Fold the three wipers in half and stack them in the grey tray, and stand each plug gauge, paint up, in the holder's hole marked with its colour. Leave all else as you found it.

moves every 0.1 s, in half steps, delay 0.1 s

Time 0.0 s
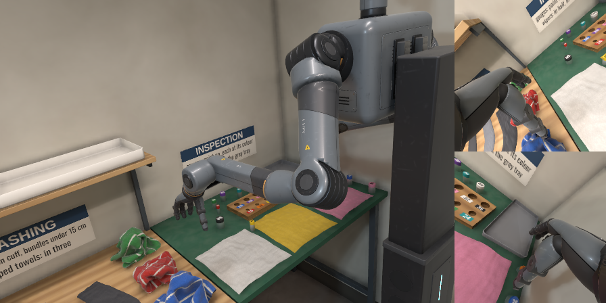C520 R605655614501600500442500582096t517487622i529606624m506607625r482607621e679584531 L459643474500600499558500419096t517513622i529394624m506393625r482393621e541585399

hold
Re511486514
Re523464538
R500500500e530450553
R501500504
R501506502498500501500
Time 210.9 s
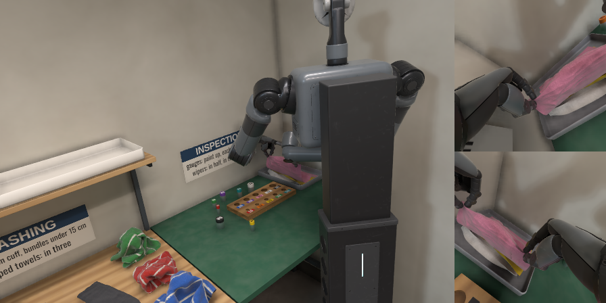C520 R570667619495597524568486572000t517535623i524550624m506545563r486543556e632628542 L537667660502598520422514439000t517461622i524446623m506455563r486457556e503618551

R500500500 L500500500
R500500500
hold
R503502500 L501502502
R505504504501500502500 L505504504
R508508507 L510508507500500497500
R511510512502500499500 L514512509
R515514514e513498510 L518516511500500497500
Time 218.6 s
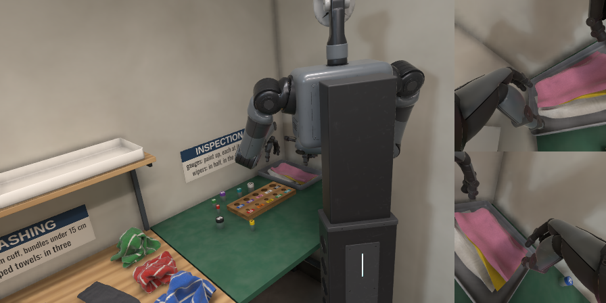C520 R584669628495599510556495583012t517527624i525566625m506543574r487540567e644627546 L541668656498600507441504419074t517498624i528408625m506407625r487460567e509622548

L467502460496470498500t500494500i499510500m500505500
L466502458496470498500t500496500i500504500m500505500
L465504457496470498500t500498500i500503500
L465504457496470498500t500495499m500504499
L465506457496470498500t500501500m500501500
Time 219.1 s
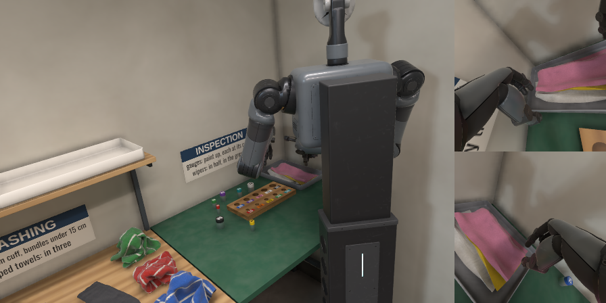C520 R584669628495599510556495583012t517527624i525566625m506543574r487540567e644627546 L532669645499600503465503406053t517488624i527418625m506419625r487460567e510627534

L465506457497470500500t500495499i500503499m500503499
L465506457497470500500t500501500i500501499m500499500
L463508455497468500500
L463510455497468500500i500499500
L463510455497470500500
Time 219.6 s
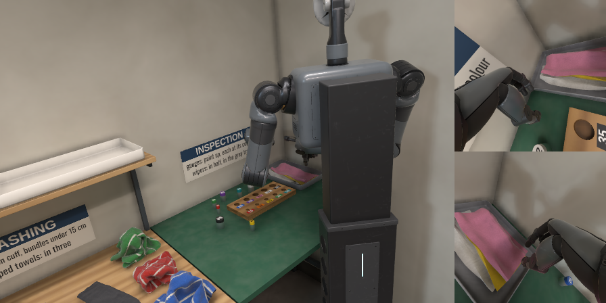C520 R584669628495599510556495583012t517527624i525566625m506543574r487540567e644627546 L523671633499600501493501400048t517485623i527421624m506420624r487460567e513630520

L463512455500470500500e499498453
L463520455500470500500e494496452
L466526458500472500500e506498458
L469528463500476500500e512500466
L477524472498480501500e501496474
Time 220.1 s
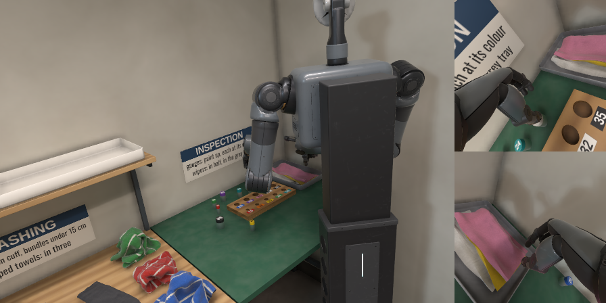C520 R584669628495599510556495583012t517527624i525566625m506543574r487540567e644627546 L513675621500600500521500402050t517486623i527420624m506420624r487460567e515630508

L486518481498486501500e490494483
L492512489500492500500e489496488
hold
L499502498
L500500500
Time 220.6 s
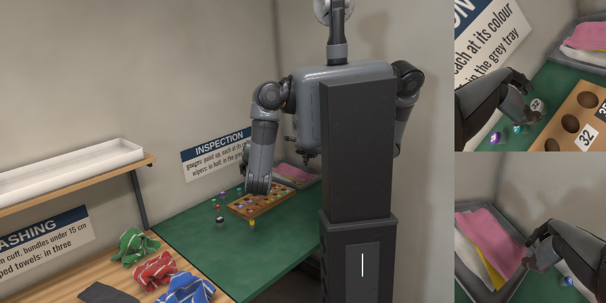C520 R584669628495599510556495583012t517527624i525566625m506543574r487540567e644627546 L509679616500600500532500405050t517486623i527420624m506420624r487460567e514629504

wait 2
L497504500
L496512498
L495520496
L498526497
L499528498
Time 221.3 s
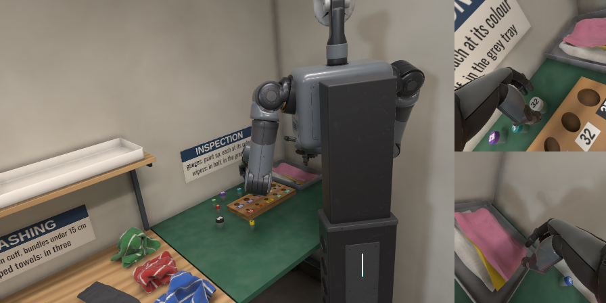C520 R584669628495599510556495583012t517527624i525566625m506543574r487540567e644627546 L508682616500600500532500405050t517486623i527420624m506420624r487460567e514629503

L500526500
L500518500
L500510500
L500504500
hold
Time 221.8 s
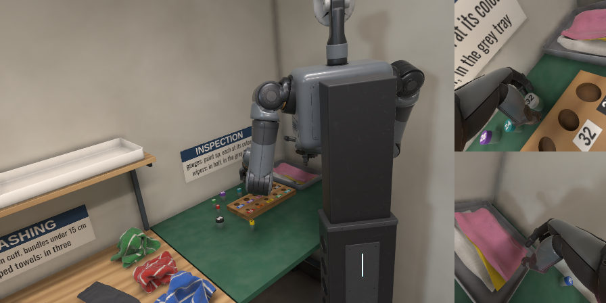C520 R584669628495599510556495583012t517527624i525566625m506543574r487540567e644627546 L508688616500600500532500405050t517486623i527420624m506420624r487460567e515630504

Lt500498500i500501500m500501500
Lt500495500i500505500m500505500
hold
Lt500496500i500505500m500505500
Lt500496500i500504500m500505500
Li500504500
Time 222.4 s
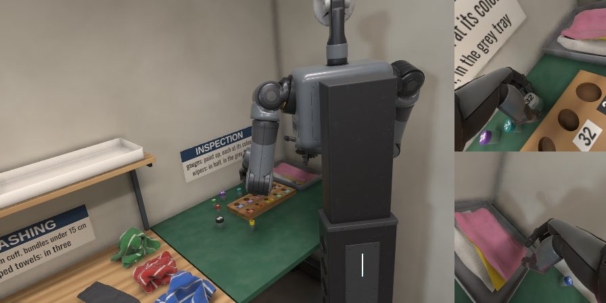C520 R584669628495599510556495583012t517527624i525566625m506543574r487540567e644627546 L508688616500600500532500405040t517482623i526425624m506425624r487460567e515630504

Lt500497500i500504500m500504500
Lt500497500i500504500m500504500
Lt500497500i500504500m500504500
Lt500496500i500504500m500504500
Lt500496500i500501500m500504500
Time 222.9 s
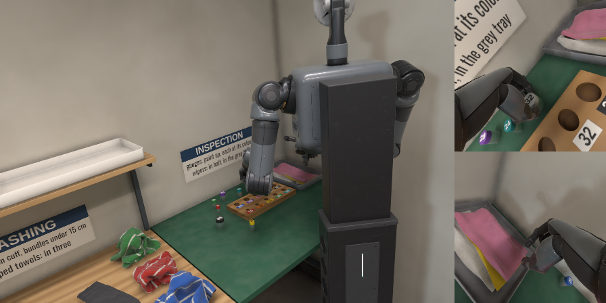C520 R584669628495599510556495583012t517527624i525566625m506543574r487540567e644627546 L508688616500600500532500405030t517477623i526431624m506431624r487460567e515630504

Lt500496500i500499500m500505500
Lt500494499i500503499m500502499
Lt501484496i499508498m500506497r500500497
Lt501482495i499509498m500507497
Lt502482495i499510498m500509497r500500497
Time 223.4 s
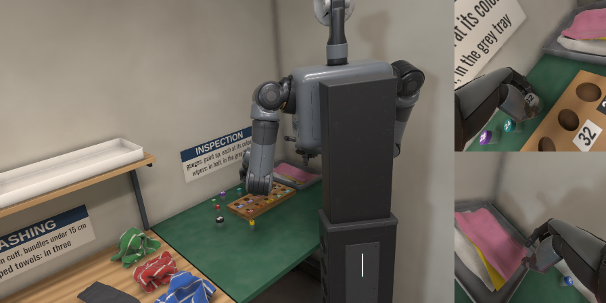C520 R584669628495599510556495583012t517527624i525566625m506543574r487540567e644627546 L508688616500600500532500405025t517475623i525432624m506433624r487460566e515630504

Lr500500497
Lr500500497
Lt502482495r500500497
hold
Lt502481495m500509497r500499497
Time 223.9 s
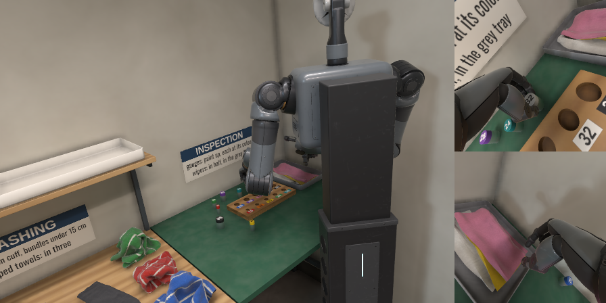C520 R584669628495599510556495583012t517527624i525566625m506543574r487540567e644627546 L508688616500600500532500405024t517474623i525433624m506434624r487460561e515630504

Lt502480494i499510497
L500494500m500510496r500499498
L500488500t503479493r500499498
L502474499t503478493i499511497m500511496
L506462495t503475492i499513496m500512495r500499499
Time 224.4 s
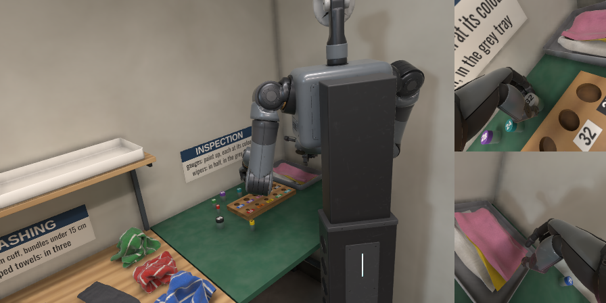C520 R584669628495599510556495583012t517527624i525566625m506543574r487540567e644627546 L508686616500600500532500405024t517474623i525433624m506434624r487458557e515630503

L520458487
L535464476
L546476468
L551488464e509494468
L546498468e488490471
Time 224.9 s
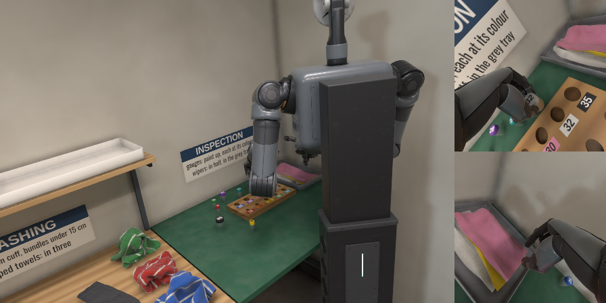C520 R584669628495599510556495583012t517527624i525566625m506543574r487540567e644627546 L516678610500600500532500405024t517474623i525433624m506434624r486457557e518629498

L537504472e489492478
L524508482e502496486
L516508488
L511504494
hold
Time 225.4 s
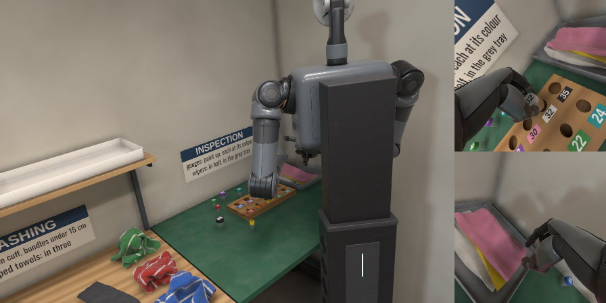C520 R584669628495599510556495583012t517527624i525566625m506543574r487540567e644627546 L524680605500600500532500405024t517474623i525433624m506434624r486457557e518627493

L500498500
hold
hold
L501500502
L502504503
L501506502
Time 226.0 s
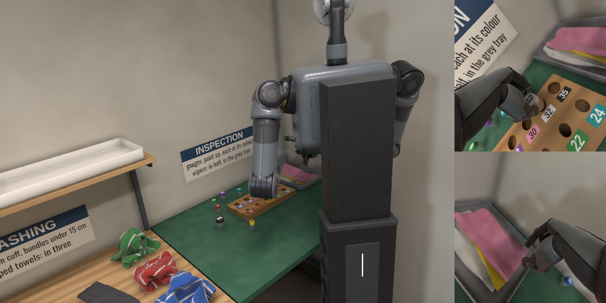C520 R584669628495599510556495583012t517527624i525566625m506543574r487540567e644627546 L524680605500600500532500405024t517474623i525433624m506434624r486457557e518628493

L500506500
L500504500
L502504499
L502504499
L500504500
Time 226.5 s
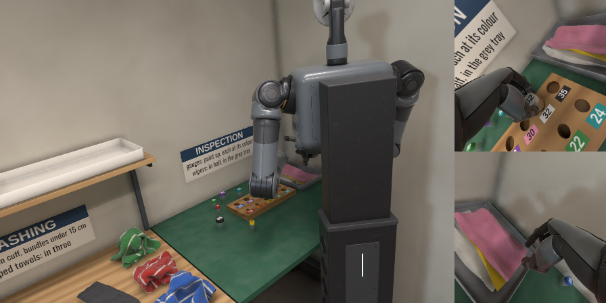C520 R584669628495599510556495583012t517527624i525566625m506543574r487540567e644627546 L524682605500600500532500405024t517474623i525433624m506434624r486457557e518628493

L500504500
L500504500
L500504500
L500506500
L502506499
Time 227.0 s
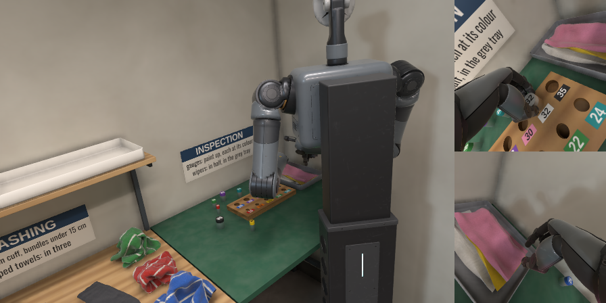C520 R584669628495599510556495583012t517527624i525566625m506543574r487540567e644627546 L524684605500600500532500405024t517474623i525433624m506434624r486457557e518628494

L502506499
L500506500
L500506500
L500504500
L500504500
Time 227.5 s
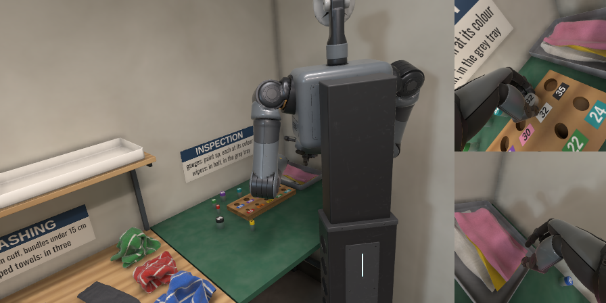C520 R584669628495599510556495583012t517527624i525566625m506543574r487540567e644627546 L524686605500600500532500405024t517474623i525433624m506434624r486457557e519628494

L500506500
R500500500 L500508500
L500498500
hold
hold
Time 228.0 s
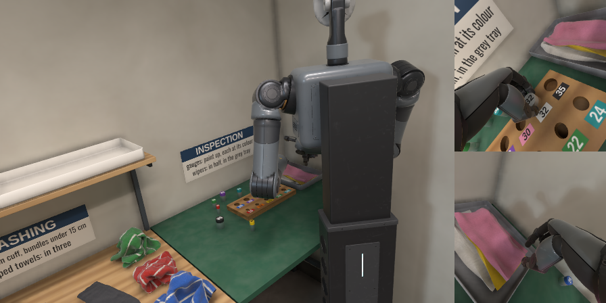C520 R584669627495599510556495583012t517527624i525566625m506543574r487540567e644627546 L524686605500600500532500405023t516474623i525433624m506434624r486457557e519628494

hold
hold
hold
L500502500t502486497i499507499m500506498
Lt500499500i500501500m500501500
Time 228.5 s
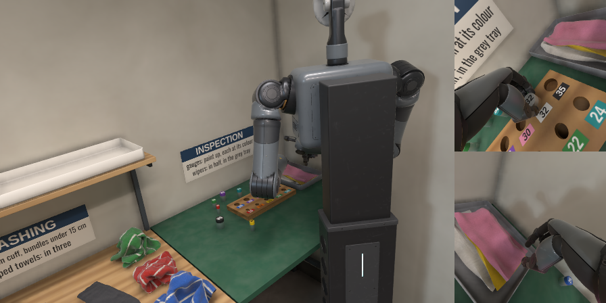C520 R584669628495599510556495583012t517527624i525566625m506543574r487540567e644627546 L524686605500600500532500405024t516474623i525433624m506434624r486457557e519628494

L502500499t500501500i500499500m500499500
Lt500501500i500498500m500499500
Lt500501500i500498500m500498500
Lt500502500i500498500m500497500
Lt500508500i501493500m500491500r500501503
Lt501507500r500501505
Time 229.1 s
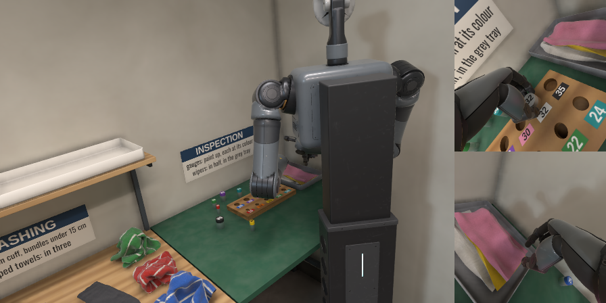C520 R584669628495599510556495583012t517527624i525566625m506543574r487540567e644627546 L524686605500600500532500405030t516477624i526430625m506431625r486457557e519628494

Lt501504500i500496500m500495500r500501505
Li500499500r500501506
L500496500r500501505
L500490500r500501504
L497480500
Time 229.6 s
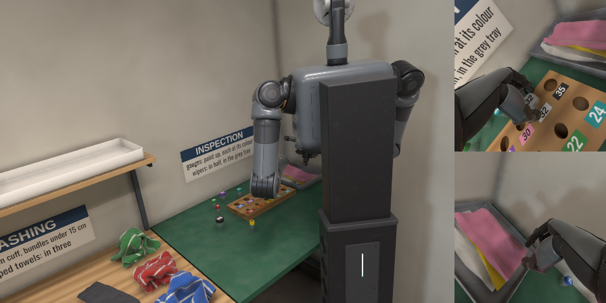C520 R584669628495599510556495583012t517527624i525566625m506543574r487540567e644627546 L524685605500600500532500405042t517482624i526424625m506424625r487459565e519628494

L493468500r500500501
L480464500
L457472500
L437486500
L428494501
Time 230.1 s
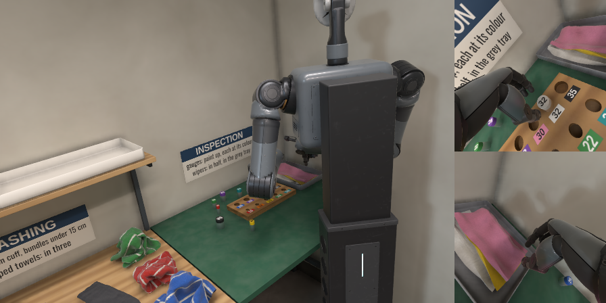C520 R585669628495599510556495583012t517527624i525566625m506543574r487540567e644627546 L517678605500600500532500405042t517482624i526424625m506424625r487460566e516627493

L428500501500502500500
L430500500
L434502499
L444506499
L457508500
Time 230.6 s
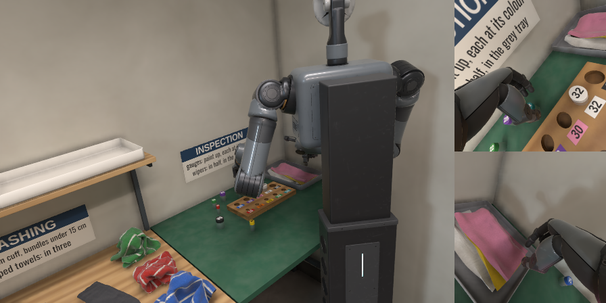C520 R584669628495599510556495583012t517527624i525566625m506543574r487540567e644627546 L499678605500600500531500405042t517482624i526424625m506424625r487460566e506624493

L473508500
L484506499
L494504499
hold
hold
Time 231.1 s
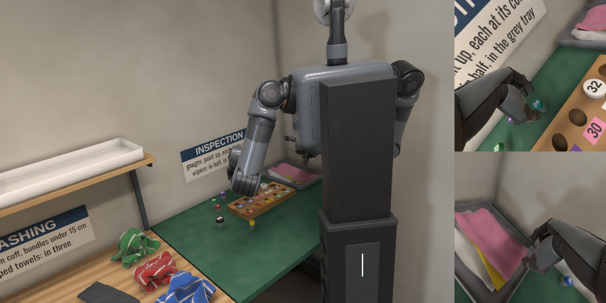C520 R584669628495599510556495583012t517527624i525566625m506543574r487540567e644627546 L493680605500600500531500405042t517482624i526424625m506424625r487460566e503623493

L500504500
L500510500
L500518500502498499500
L500522500
L500526500
L500526500
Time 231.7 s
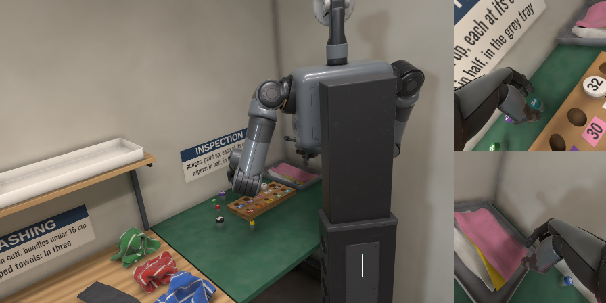C520 R584669628495599510556495583012t517527624i525566625m506543574r487540567e644627546 L493683605500600501532500405042t517482624i526424625m506424625r487460566e505624493

L500520500
L500512500
hold
hold
Lt500497500i500503500m500503500
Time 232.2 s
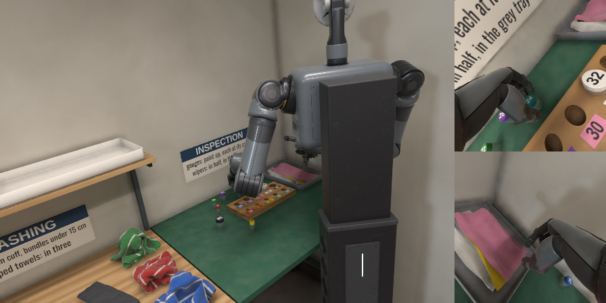C520 R584669628495599510556495583012t517527624i525566625m506543574r487540567e644627546 L493688605500600501532501405042t517482624i526424625m506424625r487460566e506624494

Lt500495500i500505500m500505500
Lt500495500m500505500
Lt500495500i500505500m500505500
Lt500496500i500505500m500505500
Lt500496500i500505500m500505500
Lt500496500i500505500m500505500
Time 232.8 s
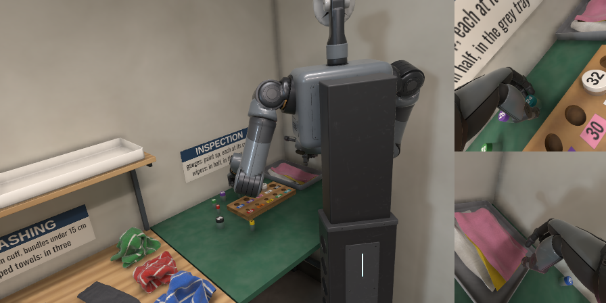C520 R584669628495599510556495583012t517527624i525566625m506543574r487540567e644627546 L493688605500600501532501405029t517476624i526431625m506431625r487460566e506624494

Lt500496500i500505500m500505500
Lt500496500i500505500m500505500
Lt500495500i500501500m500505500
Lt499500500m500505500
Lt501491497i500506498m500504498r500500499
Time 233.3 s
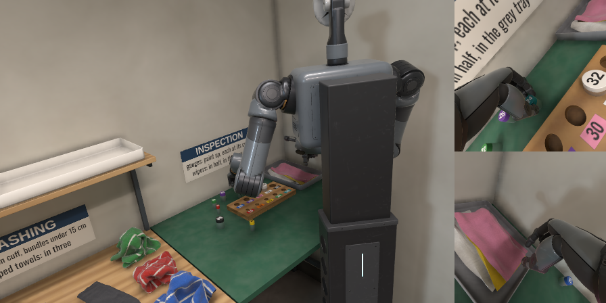C520 R584669628495599510556495583012t517527624i525566625m506543574r487540567e644627546 L493688605500600501532501405018t517472624i525436625m506438625r487460566e506624494

Lt501483494i499510497m500507496r500500497
Lt502480494i499510497m500507496
Lr500500497
Li499510497m500508497r500500497
hold
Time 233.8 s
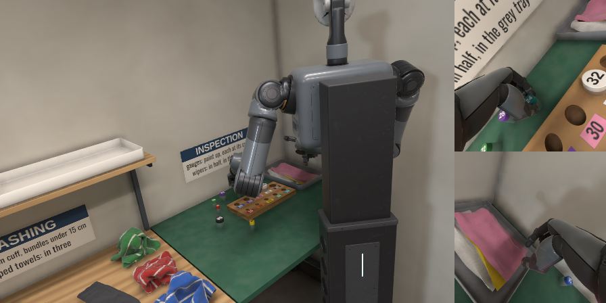C520 R584669628495599510556495583012t517527624i525566625m506543574r487540567e644627546 L493688605500600501532500405016t517470623i525437624m506439624r487460563e506624494

Lr500500497
hold
Lr500500497
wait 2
L500492500r500499499e490496500
L500484500
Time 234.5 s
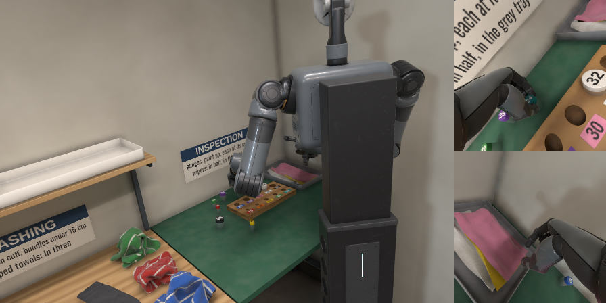C520 R584669628495599510556495583012t517527624i525566625m506543574r487540567e644627546 L493688605500600501532500405016t517470623i525437625m506439624r487460558e506624494

L500470500
L503458500r500499499
L512446499t503481494i499511497m500509496
L520442497t503479493i499512496m500510495r500499499
L538454497t503476492i499513496m500511495
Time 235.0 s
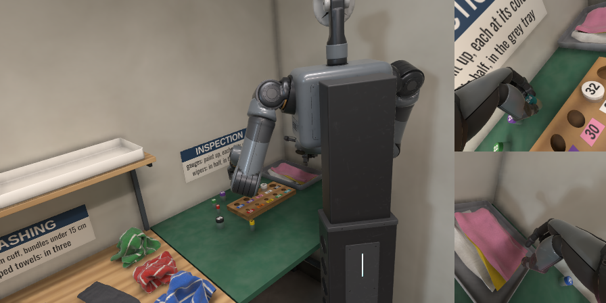C520 R584669628495599510556495583012t517527624i525566625m506543574r487540567e644627546 L495677605500600501532501405015t517470623i525437625m506439624r487458557e503623492

L554470495499504498500t503475491i499514495
L564486495497508500500m500511495
L568494494498512501500
L568496494500514500500
R500500500 L567498492500516500500
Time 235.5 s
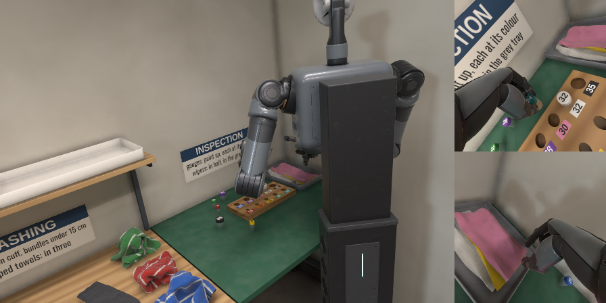C520 R584669628495599510556495583012t517527624i525566625m506543574r487540567e644627546 L510672604500600500526500403015t517470623i525438625m506439624r486457556e507624491

L568498494500516500500
L568498494500518500500
L568500494500518500500
L568500494500516500500
L570498493499516498500
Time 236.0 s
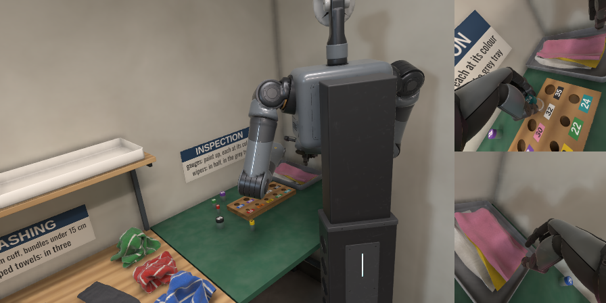C520 R584669628495599510556495583012t517527624i525566625m506543574r487540567e644627546 L528672602499600500510500401015t517470623i525438625m506439624r486457556e510625491

L567498492499514498500
L562506493500510500500
L556516495502506499500e516506505
L542526496e512504503
L523534498
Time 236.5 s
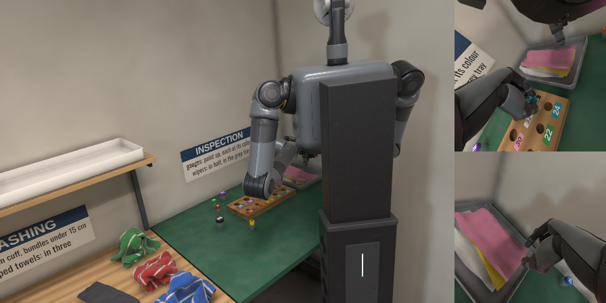C520 R584669628495599510556495583012t517527624i525566625m506543574r487540567e644627546 L545674601500600500501500400015t517470623i525437625m506439624r486457556e514626492

L512530499
L507518500
L504508499
hold
hold
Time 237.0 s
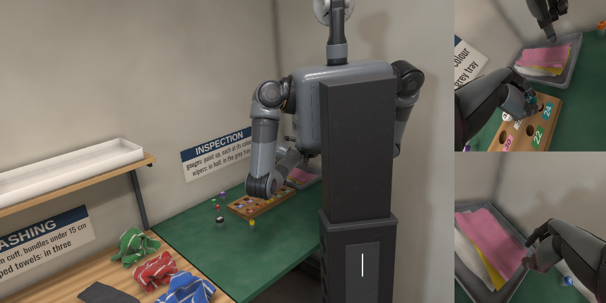C520 R584669628495599510556495583012t517527624i525566625m506543574r487540567e644627546 L548680600500600500501500400015t517470623i525438625m506439624r486457556e516627492

hold
L499500498
L496504498503500498500
L496506498505500496500
L498508497
L499508498
L500508500
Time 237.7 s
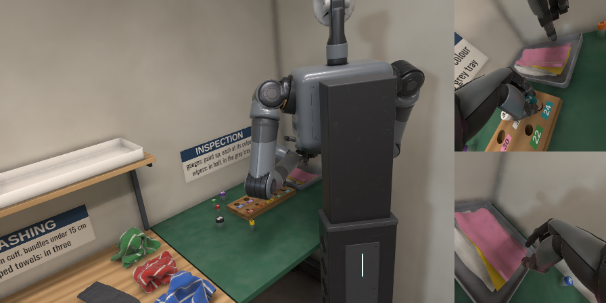C520 R584669628495599510556495583012t517527624i525566625m506543574r487540567e644627546 L547681600502600502501502400015t517470623i525438625m506439624r486457556e515626491

L501506502
L500504500
L500504500
L500504500
L500504500
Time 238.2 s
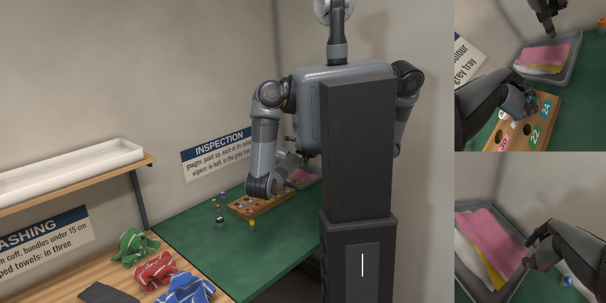C520 R584669628495599510556495583012t517527624i525566625m506543574r487540567e644627546 L547683600502600502501502400015t517470623i525438625m506439624r486457556e516626491

L500506500
L500508500
L500508500
L500508500
L500506500
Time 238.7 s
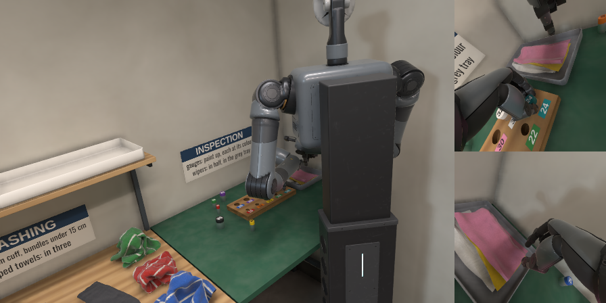C520 R584669628495599510556495583012t517527624i525566625m506543574r487540567e644627546 L547685600502600502501502400015t517470623i525438625m506439624r486457556e516627491

L500504500
hold
L500506497
hold
L500500500500500500500
hold
L500500500
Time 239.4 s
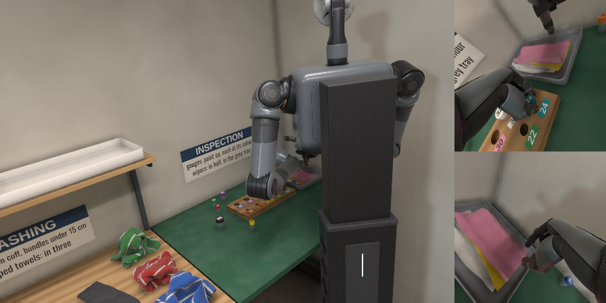C520 R584669628495599510556495583012t517527624i525566625m506543574r487540567e644627546 L547686600502600503501502400015t517470623i525438625m506439624r486457556e516627491

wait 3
Lt504478492i499513495m500510495
Lt502490497i500506498m500505498
Lt500501500i500499500m500499500
hold
Lt500501500i500498500m500498500
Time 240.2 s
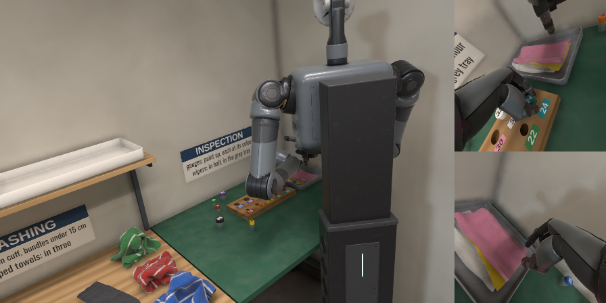C520 R584669628495599510556495583012t517527624i525566625m506543574r487540567e644627546 L547686600502600502501502400018t517471623i525436625m506438624r486457556e516627491

Lt500502500i500498500m500498500
Lt500503500i500496500m500496500
Lt500508500i501493500m500490500r500501504
Lt500506500m500492500r500502506
Lm500495500r500502507
Lr500501506
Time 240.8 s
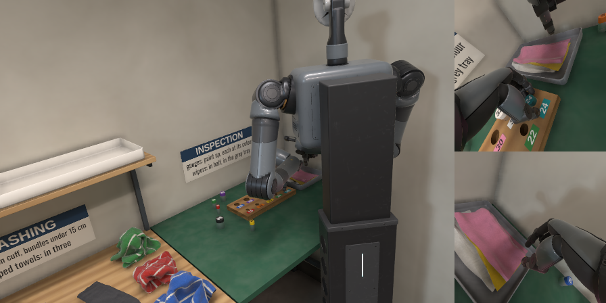C520 R584669628495599510556495583012t517527624i525566625m506543574r487540567e644627546 L547686600502600502501502400034t517479623i526429625m506428625r487459561e516627491

L499494498r500500504
L499486498r500500503
L497474500t500499500
L493462500
L470464500
